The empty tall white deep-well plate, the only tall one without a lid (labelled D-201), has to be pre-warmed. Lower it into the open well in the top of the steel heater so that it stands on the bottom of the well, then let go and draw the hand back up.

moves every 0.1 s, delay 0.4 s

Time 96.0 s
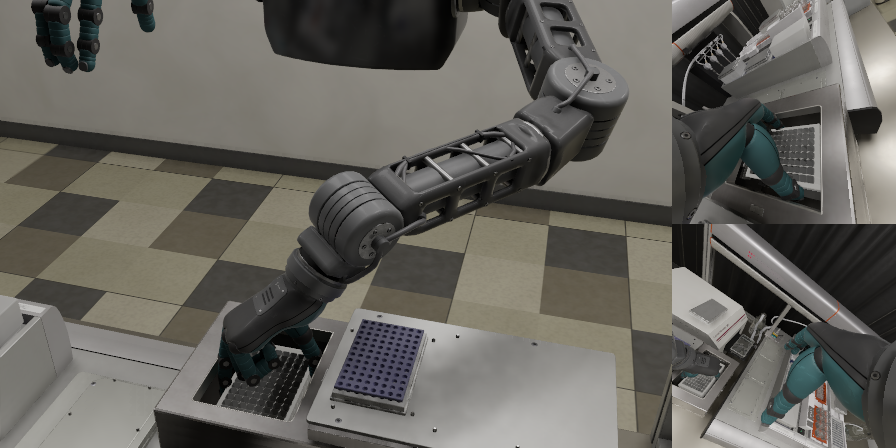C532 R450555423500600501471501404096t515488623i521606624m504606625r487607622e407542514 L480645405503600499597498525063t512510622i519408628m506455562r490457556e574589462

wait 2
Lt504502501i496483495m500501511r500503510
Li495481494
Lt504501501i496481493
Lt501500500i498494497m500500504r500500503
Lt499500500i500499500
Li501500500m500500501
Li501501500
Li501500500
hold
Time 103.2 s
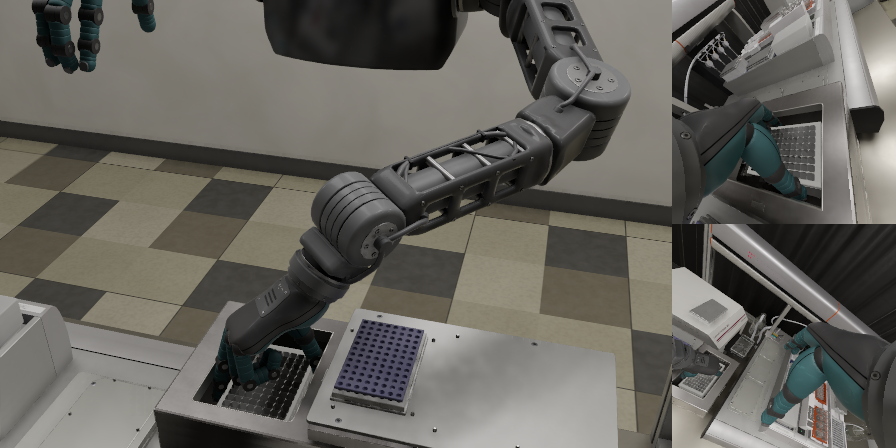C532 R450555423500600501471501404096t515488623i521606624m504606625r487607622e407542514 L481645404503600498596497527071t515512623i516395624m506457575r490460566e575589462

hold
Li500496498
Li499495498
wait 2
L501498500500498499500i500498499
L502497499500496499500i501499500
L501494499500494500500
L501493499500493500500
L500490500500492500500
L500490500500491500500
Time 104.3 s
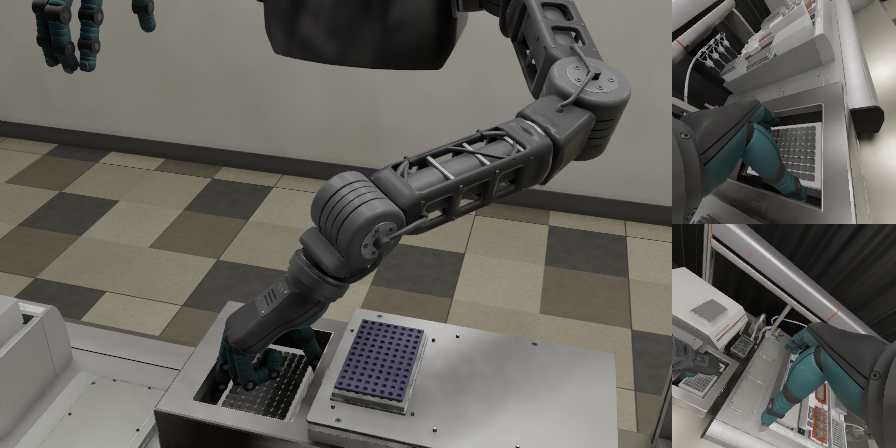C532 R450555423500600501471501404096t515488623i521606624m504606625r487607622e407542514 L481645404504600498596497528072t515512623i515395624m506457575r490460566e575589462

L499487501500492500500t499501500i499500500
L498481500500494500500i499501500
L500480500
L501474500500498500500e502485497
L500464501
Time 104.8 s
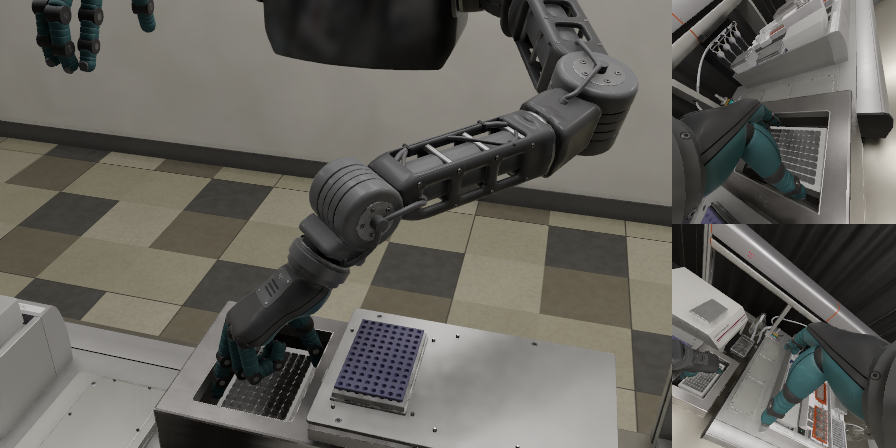C532 R450555423501600501471501404096t515488623i521606624m504606625r487607622e407542514 L481642404504600499592497539070t514510623i516393623m506457575r490460566e577587462

L499455500
L499450500
L500448501
L500453501
L500462500e498480499
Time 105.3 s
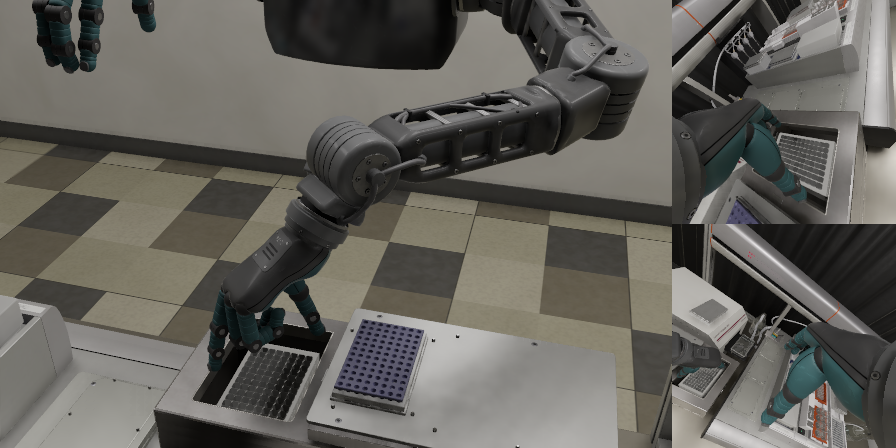C532 R450555423500600501471501404096t515488623i521606624m504606625r487607622e407542514 L481629404504600499589497545072t515512623i515394624m506457575r490460566e578581461

L500476500
L500486500
L500495500
hold
hold
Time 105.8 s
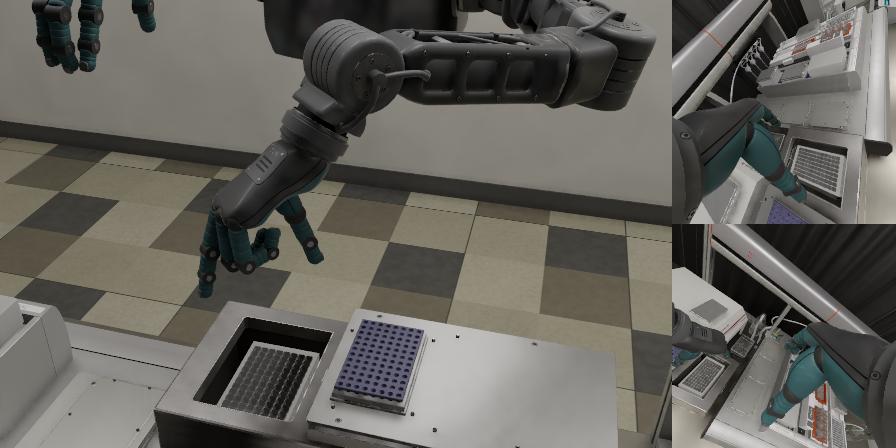C532 R450555423500600501471501404096t515488623i521606624m504606625r487607622e407542514 L481606404504600499589497545072t515512623i515394623m506457575r490460566e578571460

hold
hold
hold
hold
hold
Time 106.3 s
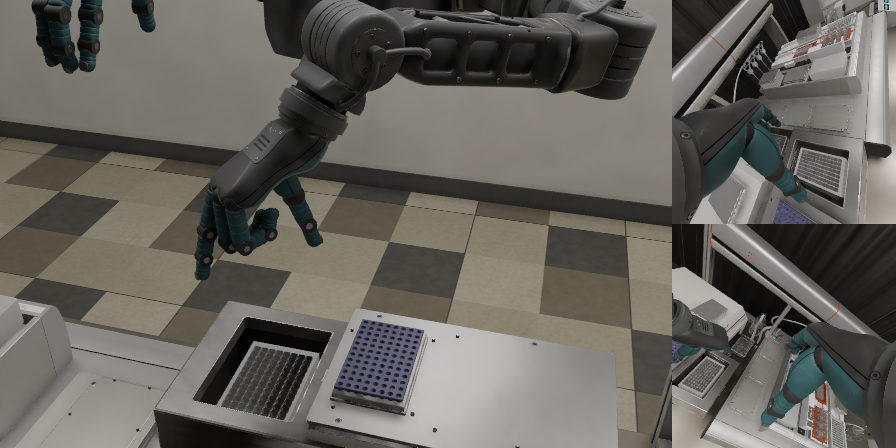C532 R450555423500600501471501404096t515488623i521606624m504606625r487607622e407542514 L481602404504600499589497545072t515512623i515394623m506457575r490460566e577569460

hold
hold
hold
hold
hold
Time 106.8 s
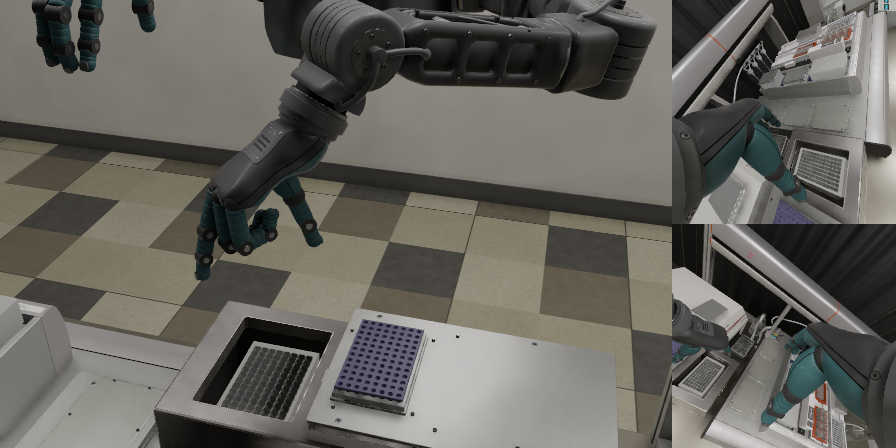C532 R450555423500600501471501404096t515488623i521606624m504606625r487607622e407542514 L481602404504600499589497545072t515512623i515394623m506457575r490460566e577569460

hold
hold
hold
hold
hold
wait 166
done
